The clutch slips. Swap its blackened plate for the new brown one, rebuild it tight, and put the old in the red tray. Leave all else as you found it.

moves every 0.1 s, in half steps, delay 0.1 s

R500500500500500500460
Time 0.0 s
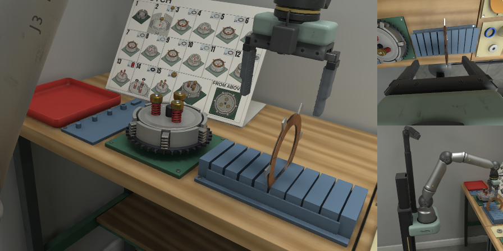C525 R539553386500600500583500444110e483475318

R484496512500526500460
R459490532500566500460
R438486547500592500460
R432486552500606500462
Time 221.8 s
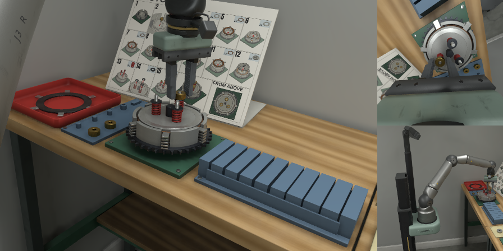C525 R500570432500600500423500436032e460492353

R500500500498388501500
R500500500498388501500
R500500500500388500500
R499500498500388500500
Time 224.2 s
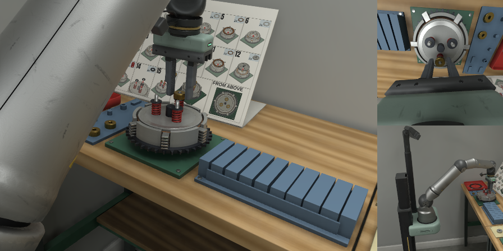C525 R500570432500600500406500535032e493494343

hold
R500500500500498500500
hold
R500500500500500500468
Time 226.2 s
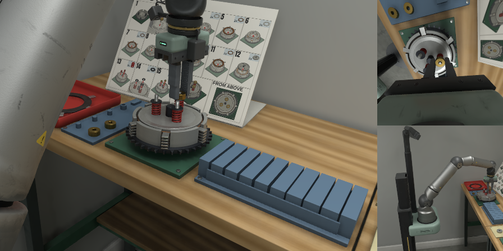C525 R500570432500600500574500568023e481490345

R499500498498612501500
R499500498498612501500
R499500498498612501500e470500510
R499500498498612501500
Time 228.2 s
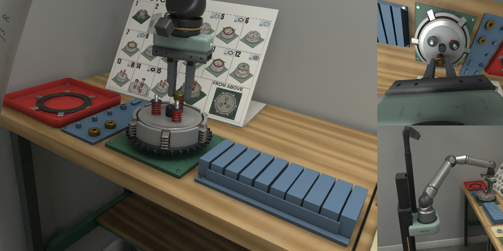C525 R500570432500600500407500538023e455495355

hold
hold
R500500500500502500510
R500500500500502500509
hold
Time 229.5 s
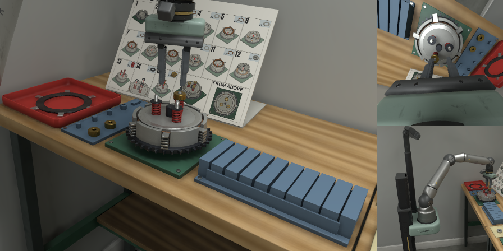C525 R495563431500600500400500500032e454491351

R421508493500390500500
R421510493500390500500
R419512494500392500500
R424518494498392501500
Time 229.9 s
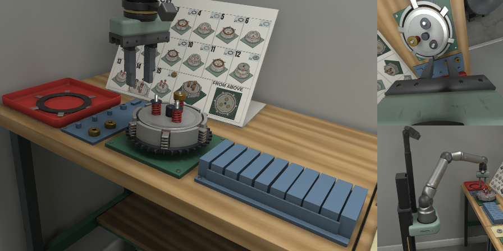C525 R477564430500600500434501425032e451486345

R432524495498390501500
R443532497500390500500
R453542497500390500500
R466554497498390501500e504506509
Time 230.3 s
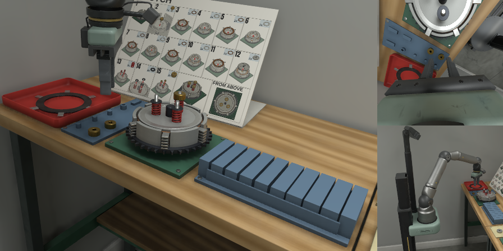C525 R462569429501600500513500401032e451484343

R477562499498392501500
R486564501501398502500
R494562499501410502500
R499546498500436500500
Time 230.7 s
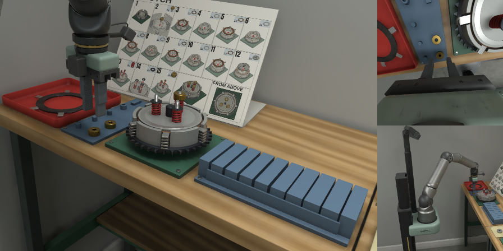C525 R456582429500600500582500442032e453486346

R500520500500472500500
hold
hold
R500516500
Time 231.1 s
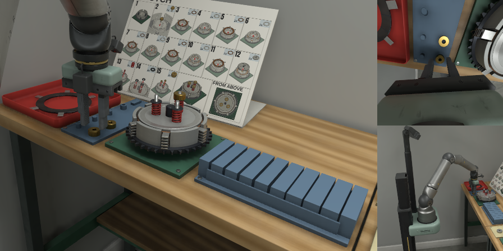C525 R456588429500600500595500469032e455488348

R500530500
R498522501
hold
R500500500
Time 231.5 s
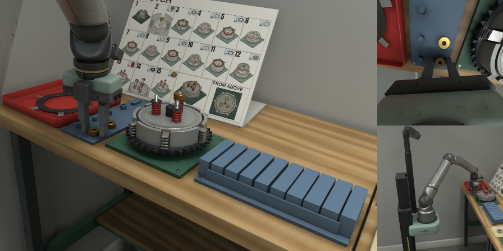C525 R456593429500600500595500468032e455489350

hold
R500500500500500500468
hold
hold
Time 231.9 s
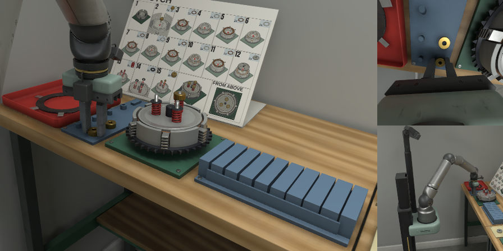C525 R456593429500600500595500468024e455489350

hold
R500494500500494500500
R500466500500460500500
R502436499500422500500
R508424497500400500500
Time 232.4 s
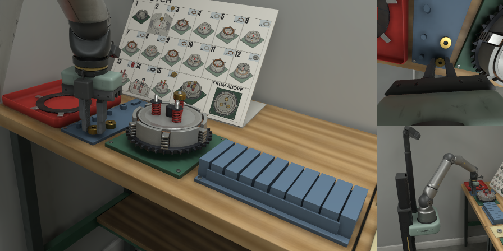C525 R456590429500600500598500481024e456488349

R513424498500392500500
R522432496500390500500
R534442493500388500500
R547454490500388500500
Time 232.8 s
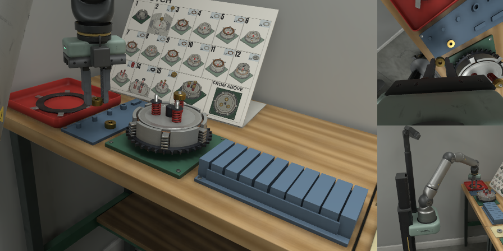C525 R459573428500600500581500558024e463484343

R558464488500388500500
R570474484500390500500
R579482482500388500500
R583488482500388500500
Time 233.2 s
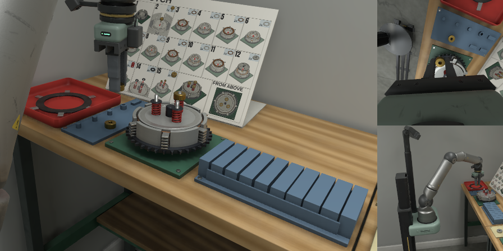C525 R471565425500600500509500600024e472482338

R583490482500388500500
R580494481500388500500
R574500483500390500500
R558510488500402500500
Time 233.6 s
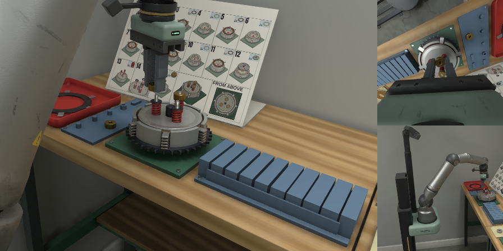C525 R490562421500600500430500571024e484482333

R539518492500420500500
R519514496500454500500
R506504498500484500500
hold
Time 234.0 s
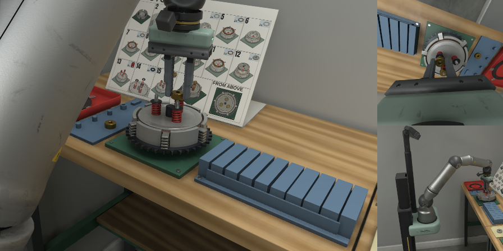C525 R499565419500600500402500521024e491485331

hold
R498504501
R498508501
R500516500
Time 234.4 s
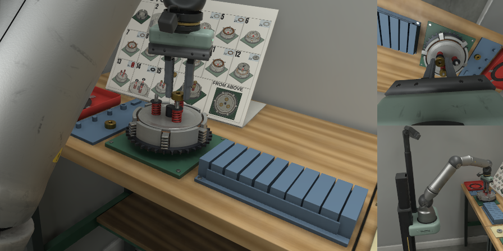C525 R499566419500600500402500519024e491485331

R500522500500508500500
R500516500500548500500
R500504500500590500500
R500502500500610500500
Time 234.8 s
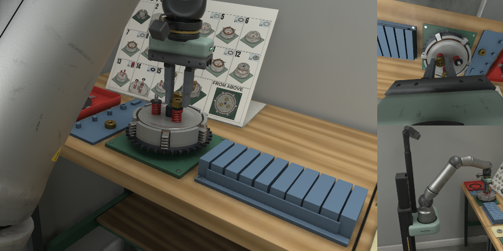C525 R499569419500600500410500544024e491485332

R500502500502612499500
R500502500500612500500
R500502500500614500500
R500502500500612500500
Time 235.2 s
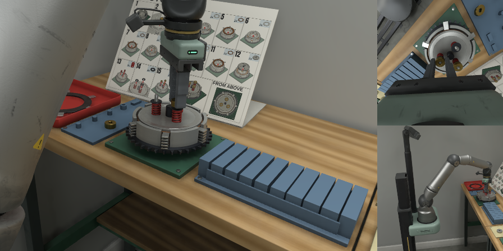C525 R499569419500600500476500597024e485483334

R500502500500612500500
R500502500500612500500
R500502500500612500500
R500502500500614500500
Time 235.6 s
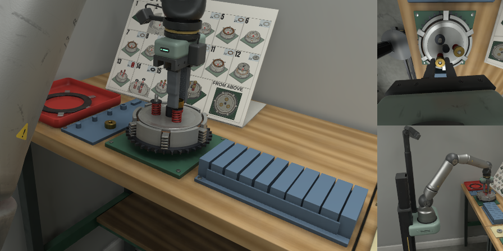C525 R499569419500600500558500581024e480482335

R500502500500614500500
R500502500500612500500
R500502500500612500500
R500502500500612500500
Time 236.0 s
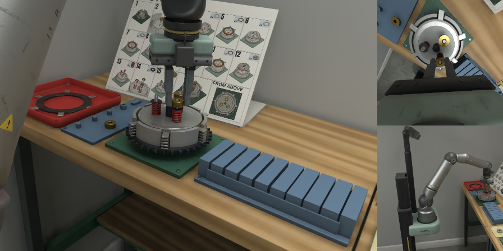C525 R499569419500600500600500507024e475482336

R500502500500614500500
R500502500500614500500
R500502500500612500500
R500502500500612500500e473504510
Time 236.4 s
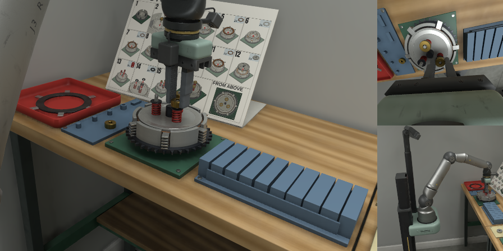C525 R499569419500600500569500428024e470482338

R500502500500612500500
R500502500500612500500
R500502500500614500500
R500502500500612500500
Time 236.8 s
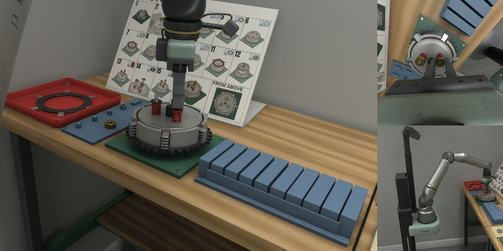C525 R499569419500600500490500401024e464482340

R498502501500612500500
R498502501500614500500
R500502500500612500500
R500502500500612500500
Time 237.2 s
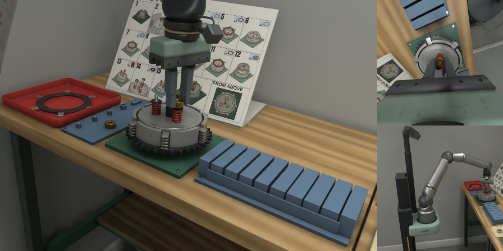C525 R499569419500600500417500444024e459483342

R500502500500612500500
R500502500500614500500
R500502500500606500500
R500502500500564500500
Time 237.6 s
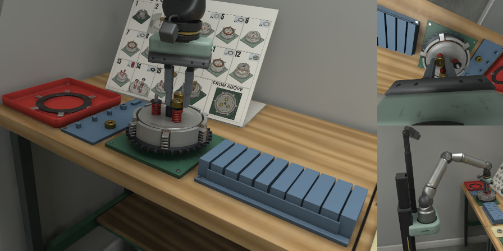C525 R499569419500600500404500527024e454485345

R500502500500520500500
hold
R500502500500500500500
hold
R500502500500498500510
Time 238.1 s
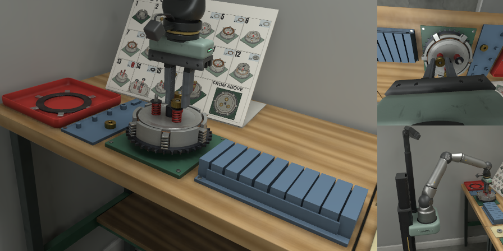C525 R499569419500600500411500545024e452486346

R500502500500498500508
hold
hold
R500500500500492500500
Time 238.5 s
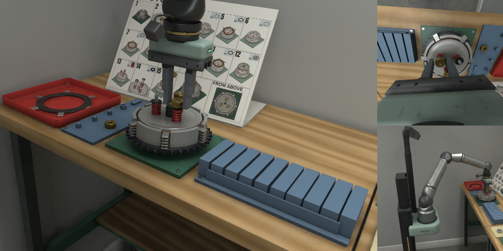C525 R499569419500600500410500544032e452486346

R500500500500452500500
R500498500500408500500
R500498500500390500500
R500500500500388500500
